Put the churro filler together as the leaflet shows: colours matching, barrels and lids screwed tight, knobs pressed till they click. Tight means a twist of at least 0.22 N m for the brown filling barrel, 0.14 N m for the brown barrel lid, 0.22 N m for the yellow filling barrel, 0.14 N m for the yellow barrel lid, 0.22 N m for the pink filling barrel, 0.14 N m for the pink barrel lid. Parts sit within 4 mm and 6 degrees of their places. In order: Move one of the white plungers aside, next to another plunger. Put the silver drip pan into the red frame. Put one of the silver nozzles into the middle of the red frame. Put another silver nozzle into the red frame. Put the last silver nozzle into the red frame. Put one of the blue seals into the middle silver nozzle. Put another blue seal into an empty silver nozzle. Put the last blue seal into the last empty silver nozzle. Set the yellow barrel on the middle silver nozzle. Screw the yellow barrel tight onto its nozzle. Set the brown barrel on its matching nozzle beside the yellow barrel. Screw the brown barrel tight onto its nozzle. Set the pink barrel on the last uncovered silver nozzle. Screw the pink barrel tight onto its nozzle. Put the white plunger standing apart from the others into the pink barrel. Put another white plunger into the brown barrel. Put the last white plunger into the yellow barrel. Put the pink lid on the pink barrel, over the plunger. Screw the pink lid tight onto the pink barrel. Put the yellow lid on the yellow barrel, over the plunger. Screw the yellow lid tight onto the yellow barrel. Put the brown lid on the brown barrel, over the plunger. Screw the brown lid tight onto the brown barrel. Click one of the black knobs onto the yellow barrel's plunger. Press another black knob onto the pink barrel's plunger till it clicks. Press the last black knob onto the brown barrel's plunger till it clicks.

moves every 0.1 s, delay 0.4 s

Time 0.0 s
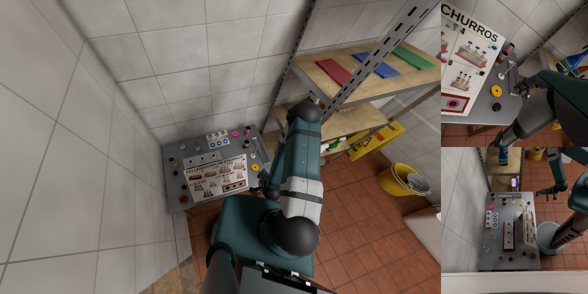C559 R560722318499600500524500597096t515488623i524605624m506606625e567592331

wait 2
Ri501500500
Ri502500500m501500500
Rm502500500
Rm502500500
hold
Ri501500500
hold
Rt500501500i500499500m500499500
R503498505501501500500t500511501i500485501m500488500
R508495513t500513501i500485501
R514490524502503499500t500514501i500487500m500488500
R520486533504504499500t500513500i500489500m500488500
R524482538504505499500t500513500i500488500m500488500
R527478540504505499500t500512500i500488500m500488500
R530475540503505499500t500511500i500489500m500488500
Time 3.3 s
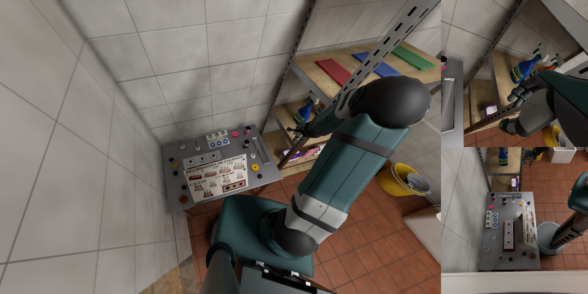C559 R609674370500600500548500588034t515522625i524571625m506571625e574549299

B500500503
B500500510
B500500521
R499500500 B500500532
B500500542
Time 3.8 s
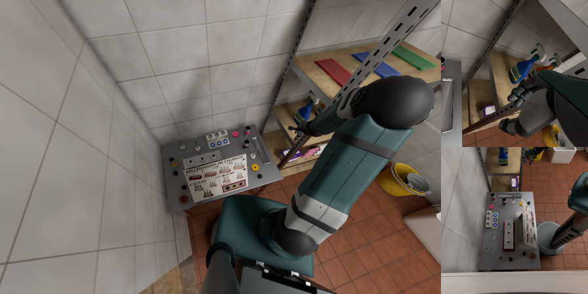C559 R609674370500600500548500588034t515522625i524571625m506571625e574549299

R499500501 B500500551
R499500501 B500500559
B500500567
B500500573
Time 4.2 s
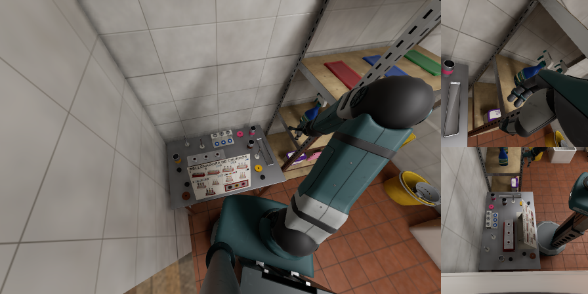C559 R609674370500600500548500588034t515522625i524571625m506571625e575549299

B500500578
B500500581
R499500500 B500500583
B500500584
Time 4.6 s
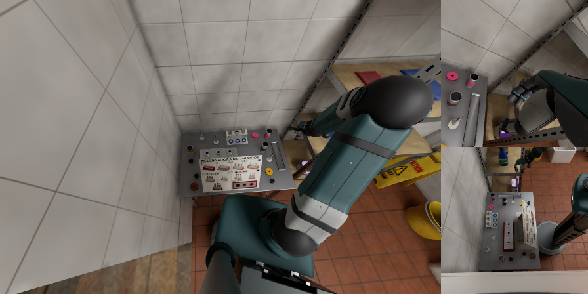C559 R608674370500600500548500588034t515522625i524571625m506571625e574549299

B500500584
B500500582
B500500579
B500500574
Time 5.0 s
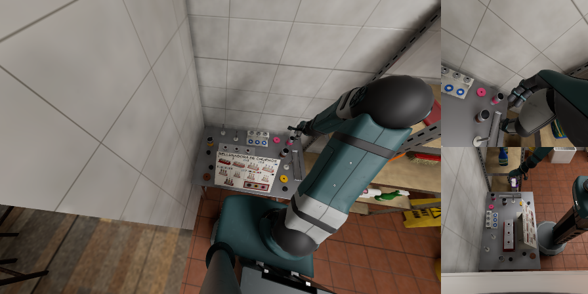C559 R608674370500600500548500588034t515522625i524571625m506571625e576549298

B500500568
B500500560
R501500500 B500500553
B500500544
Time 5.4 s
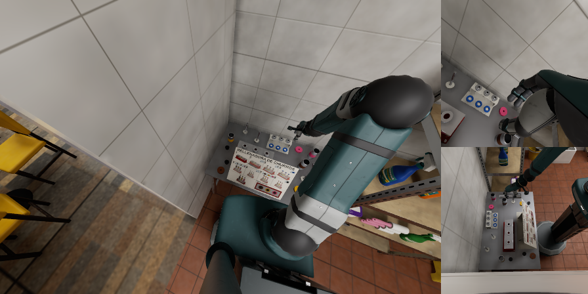C559 R608674370500600500548500588034t515522625i524571625m506571625e574549299

B500500534
B500500523
R500500499 B500500512
R501500499 B504500504
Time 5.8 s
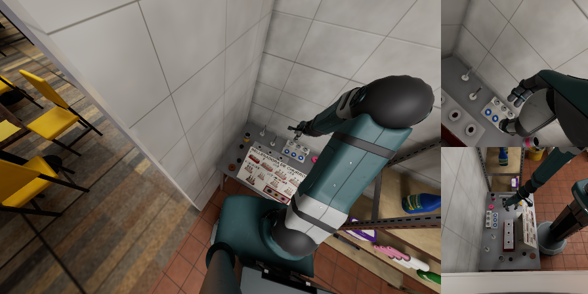C559 R609674370500600500548500588034t515522625i524571625m506571625e574549299

B515500500
B530500499
B545500499
R501502505 B554500499
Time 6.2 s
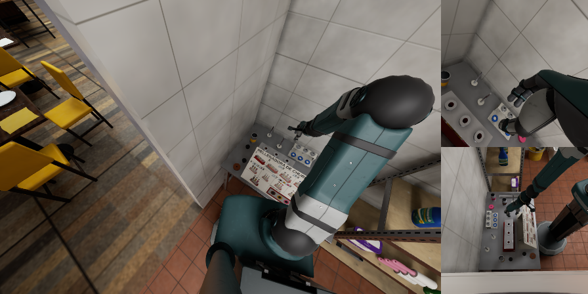C559 R609674370500600500548500588034t515522625i524571625m506571625e575549299

B558500500
B556500500
B549500500
B537500500
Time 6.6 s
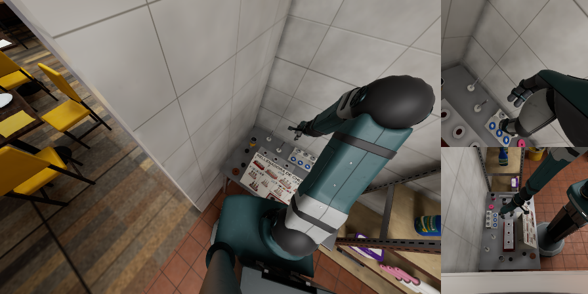C559 R609674370500600500548500588034t515522625i524571625m506571625e574549299

B521500500
hold
hold
hold
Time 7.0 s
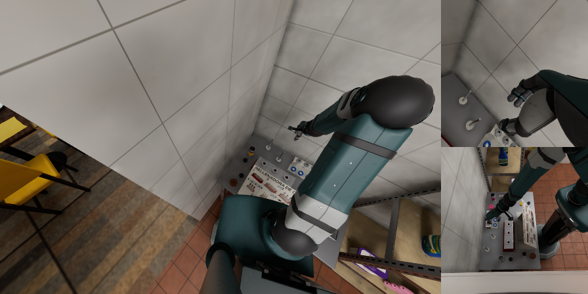C560 R609675370500600500548500588034t515522625i524571625m506571625e574549298

hold
hold
R500501500
R500504498e500505500
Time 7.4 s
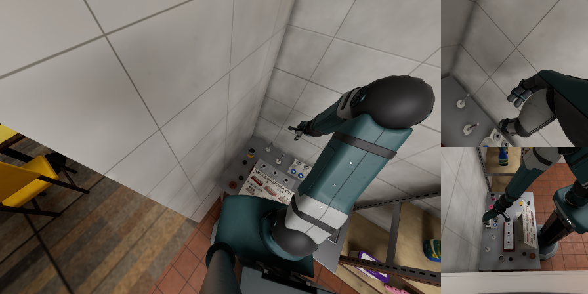C559 R609674370500600500548500588034t515522625i524571625m506571625e575549300

R500510499e500511500
R500517501e500517499
R500521501e500521500
R500526500e501524502
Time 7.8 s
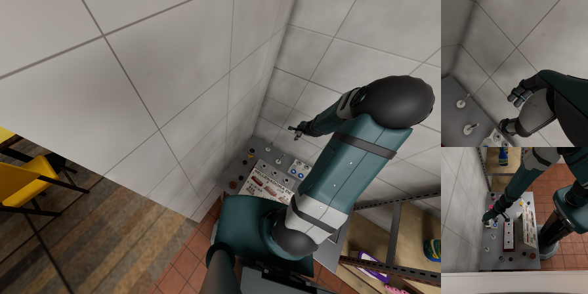C559 R609674370500600500548500588034t515522625i524571625m506571625e574549299

R500527499e502525503
R500524500e501523501
R500521500e500522500
R500521500e500521500
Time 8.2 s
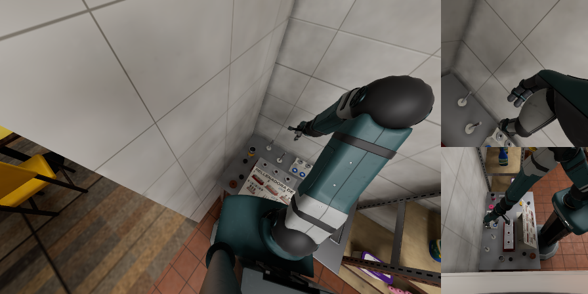C559 R609675370500600500548500588034t515522625i524571625m506571625e575550300

R500522500e500522501
R500521500e500521500
R500521500e500521500
R500520500e500521499
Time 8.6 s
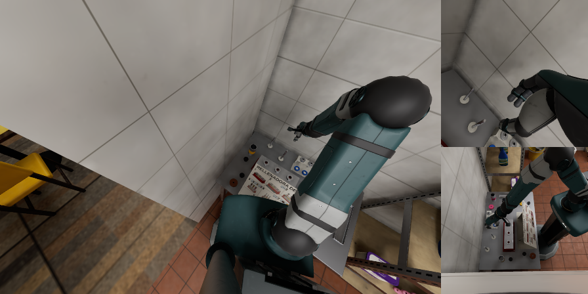C559 R609676370500600500548500588034t515522625i524571625m506571625e575550300

R500521500e500522499
R500521500e500522499
R500521500e500522500
R500522500e500522500
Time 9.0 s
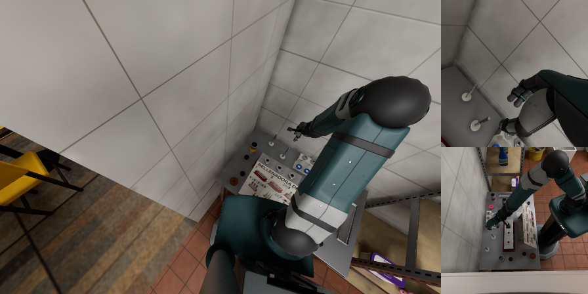C559 R609676370500600500548500588034t515522625i524571625m506571625e575550300

R500523500e500522500
R500523500e500523500
R500522500e500522500
R500521500e500521500
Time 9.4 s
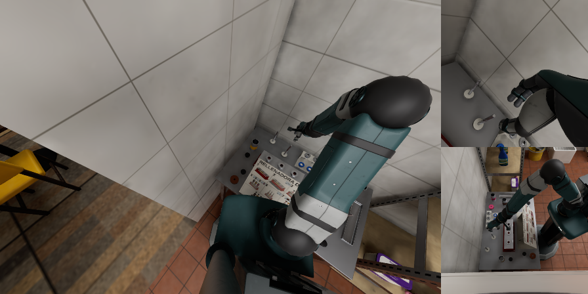C559 R609676370500600500548500588034t515522625i524571625m506571625e575550300

R500518500e499519499
R500513500e498517496
R500507500e498510497
hold
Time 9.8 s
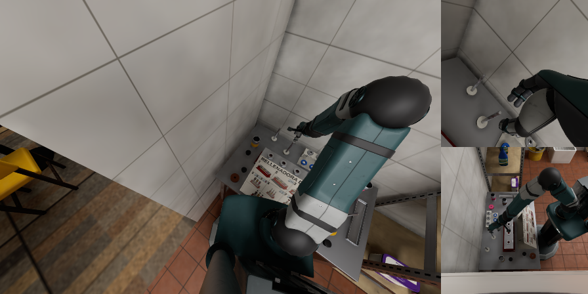C559 R609676370500600500548500588034t515522625i524571625m506571625e575550300

hold
hold
hold
hold
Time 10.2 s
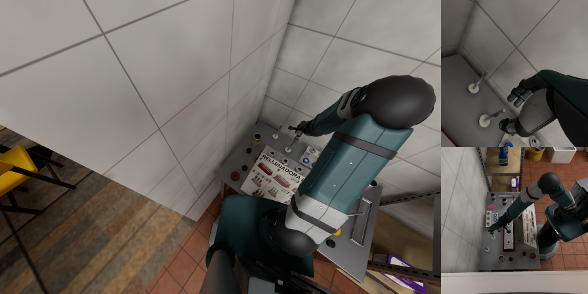C559 R609674370500600500548500588034t515522625i524571625m506571625e574549299

R504506503
R509512506500501500500
R515520510500502500500
R518525513500502500500
R518528513500502500500
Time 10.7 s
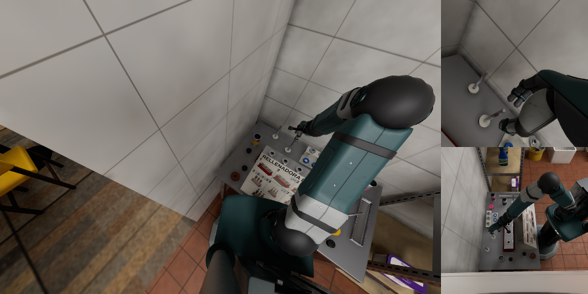C559 R609674370500600500548500588034t515522625i524571625m506571625e574549299

R516527511
R513522508
R509516505501501500500
R504509503
